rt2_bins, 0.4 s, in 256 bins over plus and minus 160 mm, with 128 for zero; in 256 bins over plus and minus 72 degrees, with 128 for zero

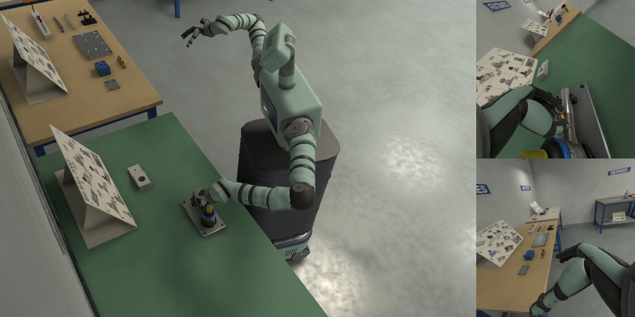R 358 -459 1148, 78 9 -62, 1 -99 -13, 81, tips 13 -10 103, 18 89 104, 3 90 105. L 463 265 879, 0 0 -100, -69 73 0, 17, tips 15 -24 104, 21 -54 105, 4 -53 105. Base. Camera 717 1206 2235, -25 -62 -74, -95 30 8

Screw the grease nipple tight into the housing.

0 128 128 128 128 128 128 0 128 128 128 128 128 128 128 128 128 127 128 128 129 129 149 188 127 126 128 127 128 128 128 130 128 128 128 128
